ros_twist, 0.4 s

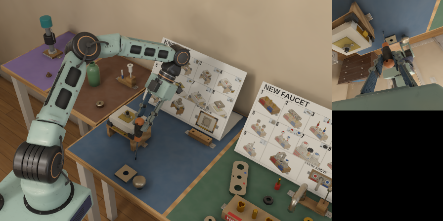R 434 -101 979, -60 23 -76, -36 -93 -1, 32. Base. Camera -475 -615 1963, 68 31 -66, 42 -91 1

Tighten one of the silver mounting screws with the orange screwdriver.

twist: {linear: {x: -0.008, y: 0.003, z: 0.010}, angular: {x: -0.17, y: -0.43, z: 0.00}}
gripper: {position: 0.000}
cmd_vel: {linear: {x: 0.000, y: 0.000}, angular: {z: 0.000}}
